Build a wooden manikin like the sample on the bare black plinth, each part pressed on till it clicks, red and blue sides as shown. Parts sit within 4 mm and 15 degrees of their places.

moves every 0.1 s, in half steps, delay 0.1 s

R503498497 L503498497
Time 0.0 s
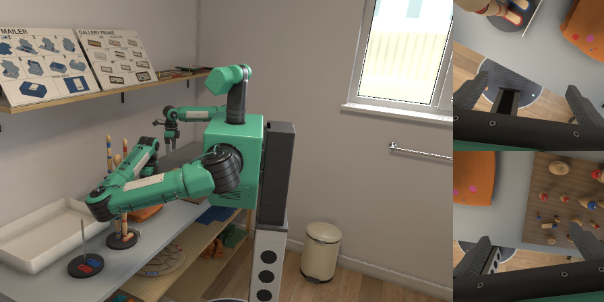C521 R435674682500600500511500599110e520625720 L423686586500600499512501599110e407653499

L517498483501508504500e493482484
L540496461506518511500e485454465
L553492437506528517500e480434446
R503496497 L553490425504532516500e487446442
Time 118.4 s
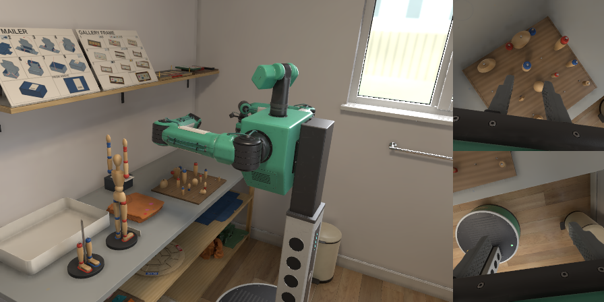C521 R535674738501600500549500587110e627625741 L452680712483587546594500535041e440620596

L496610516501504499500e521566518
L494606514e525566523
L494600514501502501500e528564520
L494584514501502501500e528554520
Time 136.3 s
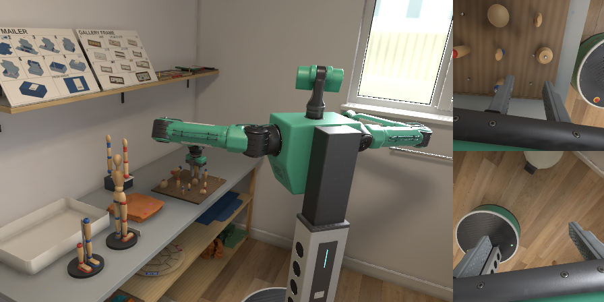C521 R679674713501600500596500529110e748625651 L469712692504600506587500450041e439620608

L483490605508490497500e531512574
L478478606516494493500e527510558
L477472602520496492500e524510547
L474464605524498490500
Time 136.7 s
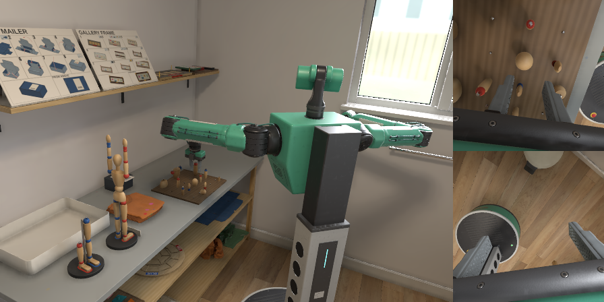C521 R679674713500600500596500529110e748624651 L465711714505599510590500457041e445622624

L473466603525500489500
L476476600527500487500
L480488593527500487500
L487508575520502492500e534534543
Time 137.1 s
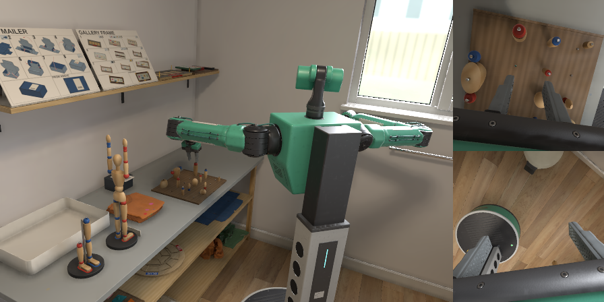C521 R679674713500600500596500529110e748624651 L460704737513595527590499457041e450626633

L494526548513502496500e531530537
L499522521
hold
hold
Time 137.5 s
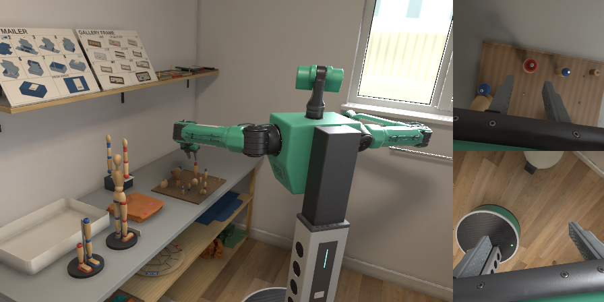C521 R679674713500600500596500529110e748624651 L459708749518592536590499457041e456632640

L499498496
L500504500
L508528509
L516554516
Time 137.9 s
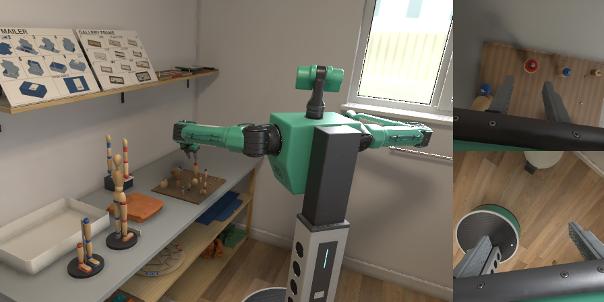C521 R679674713500600500596500529110e748624651 L459708749518592536590500457041e456632640

L517564520
L513558518
L511546514
L508534511
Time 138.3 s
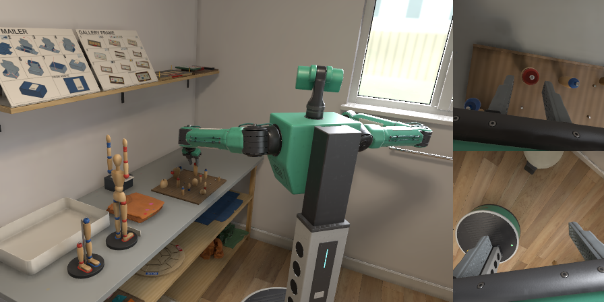C521 R679674713500600500596500529110e748624651 L462720753518592536590500456041e463640645

L506526509
L504518504
L501510501
L500502500
